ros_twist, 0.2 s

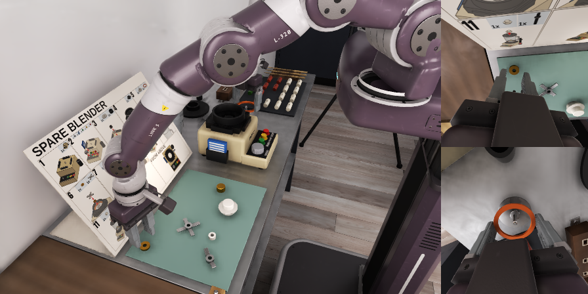R 448 -251 57, 0 -1 -100, 97 -26 0, 81. L 494 405 47, -1 0 -100, -27 -96 1, 33. Base. Camera 156 784 632, 29 -76 -58, -93 -35 -1

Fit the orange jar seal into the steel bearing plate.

right_twist: {linear: {x: 0.005, y: -0.003, z: -0.103}, angular: {x: 0.01, y: -0.03, z: 0.00}}
right_gripper: {position: 0.078}
left_twist: {linear: {x: 0.000, y: 0.000, z: 0.000}, angular: {x: 0.00, y: 0.00, z: 0.00}}
left_gripper: {position: 0.033}
cmd_vel: {linear: {x: 0.000, y: 0.000}, angular: {z: 0.00}}
